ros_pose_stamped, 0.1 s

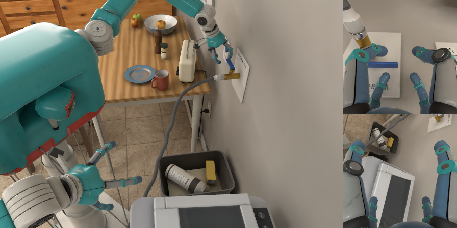R 430 -60 1194, -9 75 -65, 92 32 23, 126, tips 0 -73 123, 72 0 123, 0 72 123, -72 0 123. L 292 743 1062, 33 30 -90, -94 4 -33, 56, tips 0 35 123, 35 0 123, 0 -35 123, -35 0 123. Camera 765 -259 1740, -44 57 -69, 80 60 -1
right_pose: {position: {x: 0.4302, y: -0.0597, z: 1.1943}, orientation: {x: -0.488, y: -0.766, z: -0.322, w: 0.267}}
right_gripper: {position: 0.1261}
right_thumb: {thumb_x: 0.0000, thumb_y: -0.0725, thumb_z: 0.1232}
right_index: {index_x: 0.0724, index_y: 0.0000, index_z: 0.1233}
right_middle: {middle_x: 0.0000, middle_y: 0.0724, middle_z: 0.1233}
right_ring: {ring_x: -0.0724, ring_y: 0.0000, ring_z: 0.1233}
left_pose: {position: {x: 0.2921, y: 0.7425, z: 1.0624}, orientation: {x: -0.692, y: 0.685, z: -0.012, w: 0.226}}
left_gripper: {position: 0.0561}
left_thumb: {thumb_x: 0.0000, thumb_y: 0.0348, thumb_z: 0.1231}
left_index: {index_x: 0.0350, index_y: 0.0000, index_z: 0.1230}
left_middle: {middle_x: 0.0000, middle_y: -0.0347, middle_z: 0.1232}
left_ring: {ring_x: -0.0346, ring_y: 0.0000, ring_z: 0.1229}

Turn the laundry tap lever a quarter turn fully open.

right_pose: {position: {x: 0.4307, y: -0.0595, z: 1.1941}, orientation: {x: -0.488, y: -0.766, z: -0.322, w: 0.267}}
left_pose: {position: {x: 0.2973, y: 0.7554, z: 1.0541}, orientation: {x: -0.689, y: 0.682, z: -0.014, w: 0.245}}
left_gripper: {position: 0.0560}
left_index: {index_x: 0.0347, index_y: 0.0000, index_z: 0.1230}
left_middle: {middle_x: 0.0000, middle_y: -0.0346, middle_z: 0.1233}
left_ring: {ring_x: -0.0348, ring_y: 0.0000, ring_z: 0.1228}
